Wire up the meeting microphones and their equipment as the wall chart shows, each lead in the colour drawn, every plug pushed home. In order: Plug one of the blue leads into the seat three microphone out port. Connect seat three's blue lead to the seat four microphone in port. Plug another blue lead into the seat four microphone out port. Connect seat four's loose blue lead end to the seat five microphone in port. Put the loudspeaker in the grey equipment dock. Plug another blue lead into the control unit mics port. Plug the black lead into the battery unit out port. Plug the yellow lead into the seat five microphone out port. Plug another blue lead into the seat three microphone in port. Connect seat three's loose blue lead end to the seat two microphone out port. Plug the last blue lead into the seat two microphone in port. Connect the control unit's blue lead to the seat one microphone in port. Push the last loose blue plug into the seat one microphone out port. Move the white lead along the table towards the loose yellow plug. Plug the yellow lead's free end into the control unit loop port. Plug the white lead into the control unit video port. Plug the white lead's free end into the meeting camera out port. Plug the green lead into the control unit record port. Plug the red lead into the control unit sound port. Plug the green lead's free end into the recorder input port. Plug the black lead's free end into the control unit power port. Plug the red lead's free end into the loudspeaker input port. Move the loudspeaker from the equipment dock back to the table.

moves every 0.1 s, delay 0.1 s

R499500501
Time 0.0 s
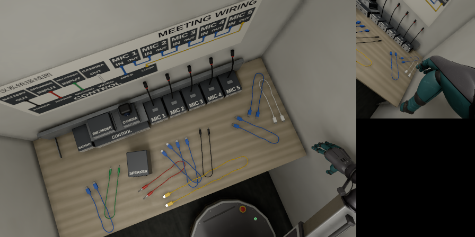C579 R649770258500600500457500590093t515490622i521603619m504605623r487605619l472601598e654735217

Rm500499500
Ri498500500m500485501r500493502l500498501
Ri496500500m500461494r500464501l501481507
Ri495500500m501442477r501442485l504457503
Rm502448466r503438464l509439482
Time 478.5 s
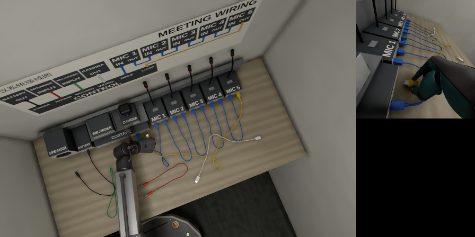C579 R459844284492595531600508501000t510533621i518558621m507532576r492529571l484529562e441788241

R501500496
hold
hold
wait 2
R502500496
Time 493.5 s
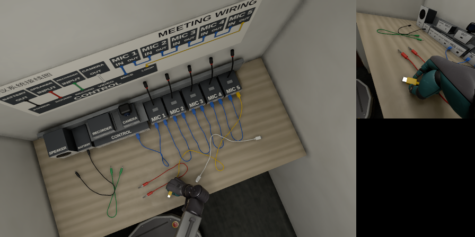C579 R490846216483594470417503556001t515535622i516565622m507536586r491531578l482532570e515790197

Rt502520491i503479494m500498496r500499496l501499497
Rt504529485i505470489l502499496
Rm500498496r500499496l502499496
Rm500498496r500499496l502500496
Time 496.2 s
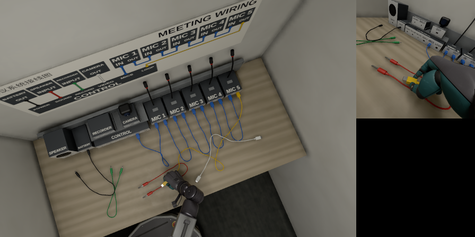C579 R483840229470593480449502586000t516539621i515565622m507532576r492529571l484529562e508785195

R492500517500520500500
R492500518500519500500
R491500518501519501500
R491500518501519501500
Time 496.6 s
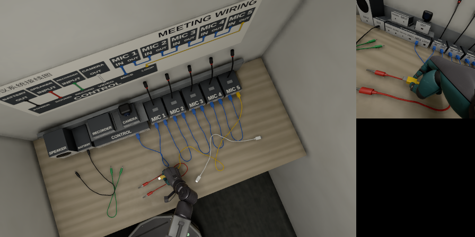C579 R479840237465593489474502597000t516539621i515565622m507532576r492529571l484529562e501785194

R492500517501519500500
R491501517501520500500
R491501517500520500500
R491501517500519501500
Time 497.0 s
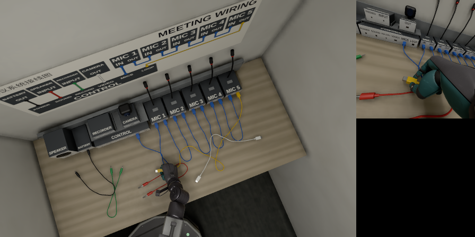C579 R476840243463593498499501600000t516539621i515565622m507532576r492529571l484529562e495785194

R491500517501519501500
R491500517501519500500
R491500517500520500500
R491501517501520500500
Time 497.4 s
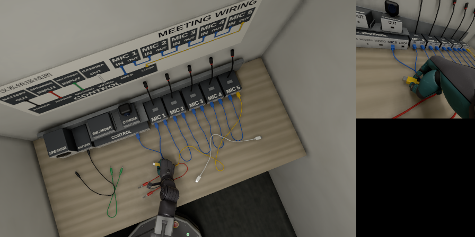C579 R472840251463592510529501596000t516539621i515564622m507532576r492529571l484529562e484785196

R491501517501520501500
R490500518501519501500
R490500518501519501500
R491500518501520500500
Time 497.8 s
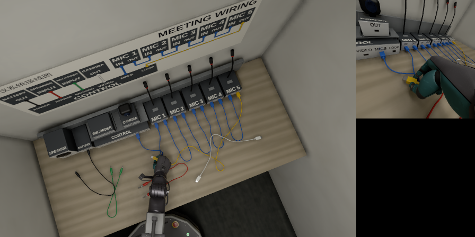C579 R468840258466592521554501584000t516539621i515564622m507532576r492529571l484529562e473786200

R491500518500520500500
R491500518501520500500
R491500518501520500500
R491500518501520500500
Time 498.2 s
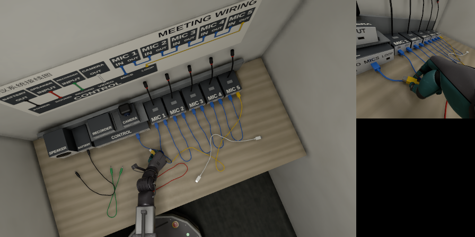C579 R465840265473592529573500568000t516539621i515565622m507532576r492529571l484529562e465787205

R491501518501520500500
R491501518501520500500
R491501518501519500500
R491502518501519500500
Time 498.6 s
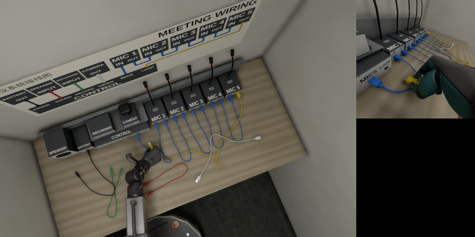C579 R461840273483591538591499542000t516539621i515565622m507532576r492529571l484529562e451788217

R490503519501516500500
R490504520500511500500
R493504519500506500500
R495504515
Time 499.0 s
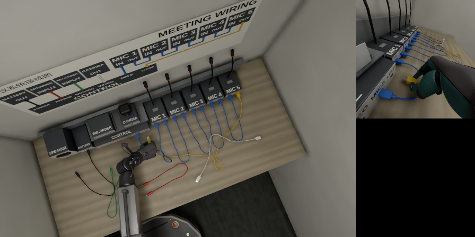C579 R458842281490591541597499525000t516539621i515565622m507532576r492529571l484529562e443790228

R497503508
R499501503
hold
hold
hold
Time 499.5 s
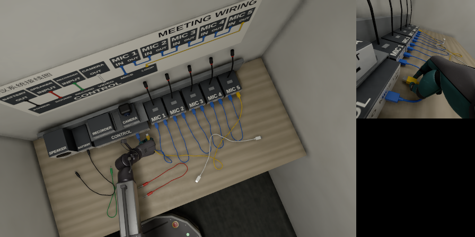C579 R457842283490591541597499525000t516539621i515565622m507532576r492529571l484529562e442791230

R499500501
R499501503
R498501504499500499500
R498501504
R498501504499499499500
